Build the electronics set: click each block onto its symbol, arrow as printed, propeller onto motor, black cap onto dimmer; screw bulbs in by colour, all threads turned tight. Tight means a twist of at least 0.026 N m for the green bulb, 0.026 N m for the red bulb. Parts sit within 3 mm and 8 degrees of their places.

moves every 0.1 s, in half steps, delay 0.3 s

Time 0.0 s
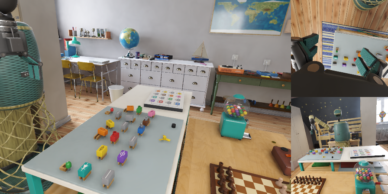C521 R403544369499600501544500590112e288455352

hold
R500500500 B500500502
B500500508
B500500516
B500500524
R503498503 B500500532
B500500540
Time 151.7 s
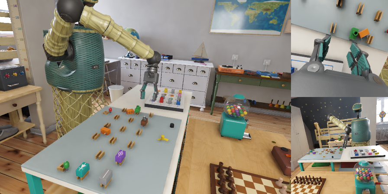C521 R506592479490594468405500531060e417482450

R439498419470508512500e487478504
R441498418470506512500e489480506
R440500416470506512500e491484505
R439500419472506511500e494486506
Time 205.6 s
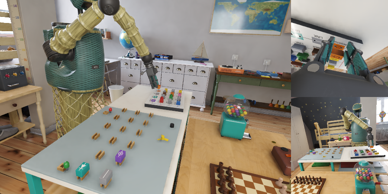C521 R523599572533594492524500597038e449468503

R500508500
R500508500
R500506500
R500504500
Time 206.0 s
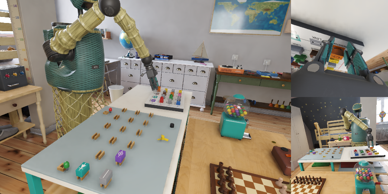C521 R523602572534594493522499598038e450469502

hold
hold
hold
hold
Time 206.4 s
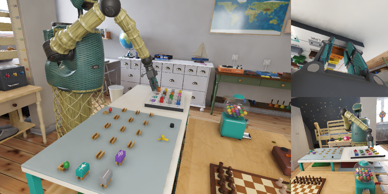C521 R524604572534594493522499598038e450470503

hold
hold
R500500500500500500514
hold
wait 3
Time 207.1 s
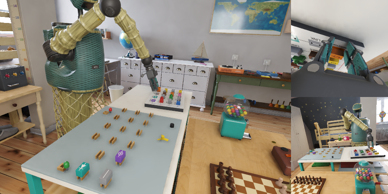C521 R524604572534594494522499598053e450470503

hold
R498490501
R496480501e492490494
R492464502499498498500e484482488
R490456503
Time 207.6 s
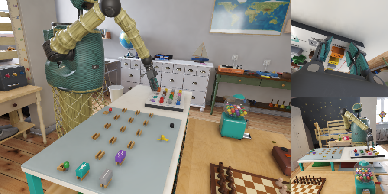C521 R524604572534594493522499598052e450470503

R490456501500498500500
R492462501
R496478499
hold
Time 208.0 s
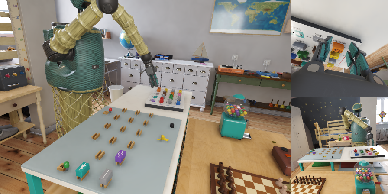C521 R522596572535594494521499598052e447466501

R500500500
hold
R502500499500496500500
R508500499501474504500e501526464
R515500500501452510492e503550436
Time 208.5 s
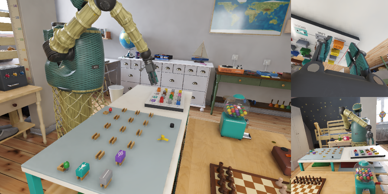C521 R521592572534594494521499598052e444463500

R517500495499440515500e507564429
R516500499497434516500e511570436
R515500501495430516500e515574447
R515502500492426515500e518572463
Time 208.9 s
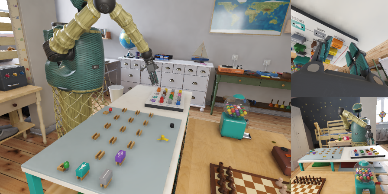C521 R523592572530595502496499600046e445472489

R515502495490424516500e522568476
R518500496488420514500e525558492
R518500496485416513500e528548510
R518502498484420509500e528536521
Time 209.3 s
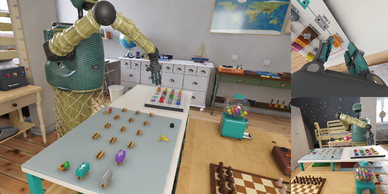C521 R526592572515598510446500584044e449487481

R518502498485430507500e522522524
R513500496489452504500e517514520
R504500499494478502500
R501500502
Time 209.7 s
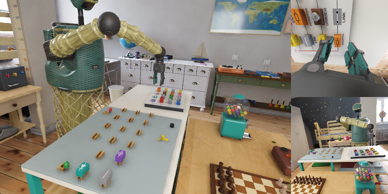C521 R531592571501600505408499539044e454496484

hold
hold
hold
R498518501499500498500
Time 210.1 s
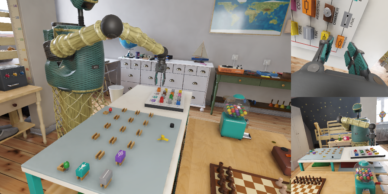C521 R532592571499600501403499524044e455497485

R498536501
R498546501497498499500
R499542498e509522503
R500530500
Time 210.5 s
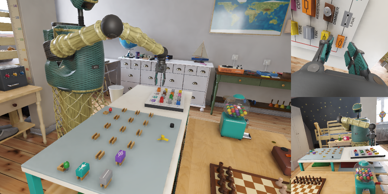C521 R532593571500600501403500524044e456497485

R500520500
hold
hold
R500500500500502500460
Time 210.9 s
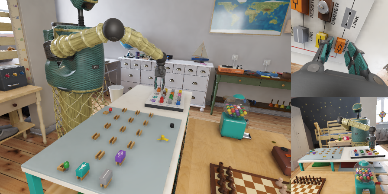C521 R531602571500600500403501524044e457501486

R499500498500502500460
R500500500500500500460
hold
hold
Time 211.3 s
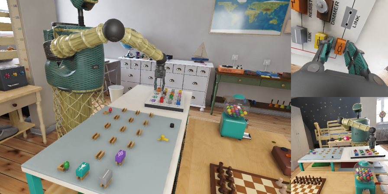C521 R531603571500600500403501524044e458501486

R500500500500500500460
hold
hold
hold
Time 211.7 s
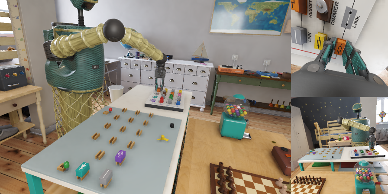C521 R531603571500600500403500524022e458501486

hold
R499512498
R499526496502500499500
R499538496
R499548498e508530498
R499550498
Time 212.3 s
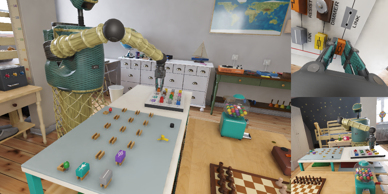C521 R531604571501600500403501524022e458501486

R499546498
R499530496
R499514498
R499510498
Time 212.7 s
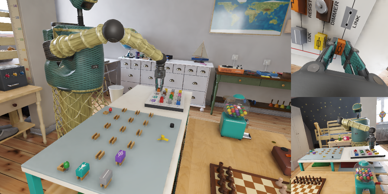C521 R531604571501600501403501524022e458502486

hold
hold
R499500498
R499494498
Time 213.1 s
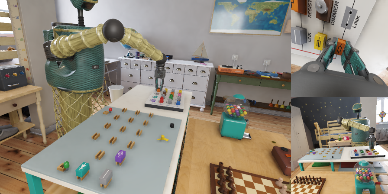C521 R531604570501600501403501524022e457502486

hold
hold
R501494502
hold
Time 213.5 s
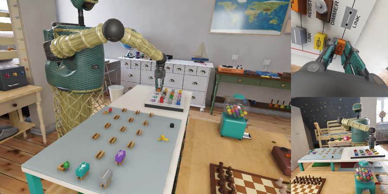C521 R531604570501600501403501524022e457501485

hold
hold
R500494500500500500516
hold
hold
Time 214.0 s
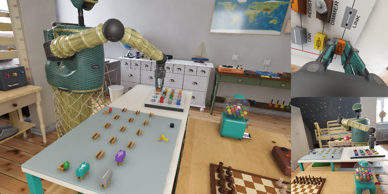C521 R531604570501600501403500524022e457501486

hold
hold
R498502501
hold
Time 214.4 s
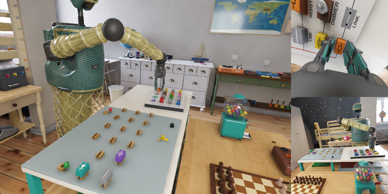C521 R532603570501600501403501524038e457501486

hold
hold
R500484500e497496497
R498466494e491488492
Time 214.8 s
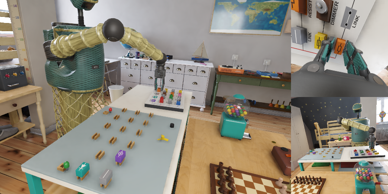C521 R531603570501600501403500524038e457501486

R493448471e478474476
R486442443e463468455
R481456420e453476439
R476480405500502500506e449490430
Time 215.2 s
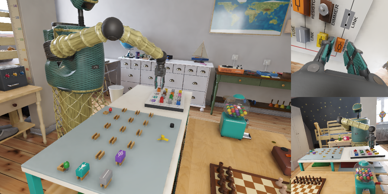C521 R531597568501600501403500524038e455498483

R475494395e444494428
R474498393e442496430
R475500395e443500434
R474500393e442502437
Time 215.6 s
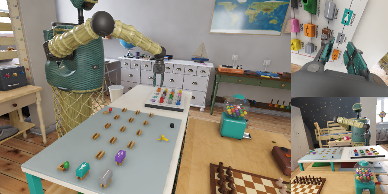C521 R527591551501600501403501525038e446495472

R474500393499502503500e439500440
R475498395e440504443
R475498395e439504446
R473500395498502501500e438506448
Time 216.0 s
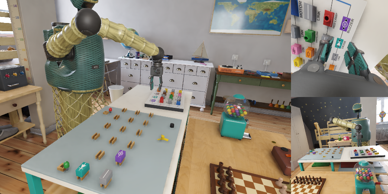C521 R520591525501600501403501525044e430494454

R473500395e437504453
R476500397e437508455
R478498396e439508459
R475500395500502500500e439510461
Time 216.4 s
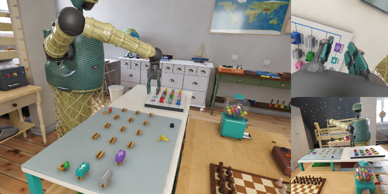C521 R515591505501600500404500526044e419495445

R473500395e440510464
R473500395e444510468
R475500395498502501500e445510471
R475500395e448510475
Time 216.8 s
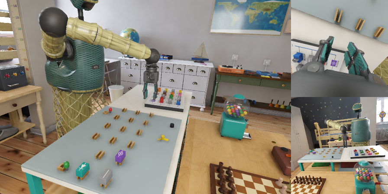C521 R510591482501600501404501527044e406497436

R476500397e450514476
R476498397e451512478
R476498397498502501500e456514480
R475498395e457514482
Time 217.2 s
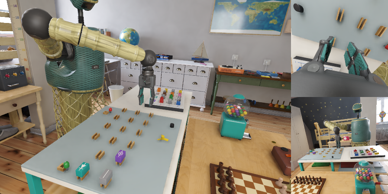C521 R504591458501600500404501528044e393500429

R475500395e462512485
R473500395e464512486
R474500397500502500500e471514488
R476500397e474516489
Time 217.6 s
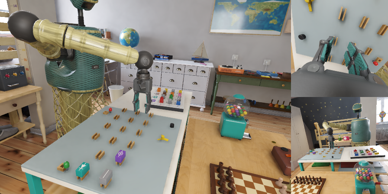C521 R498591433501600500404501529044e381504424

R476500397498502501500e481514491
R476498397e483514493
R476498397e486514494
R475498395e490514495
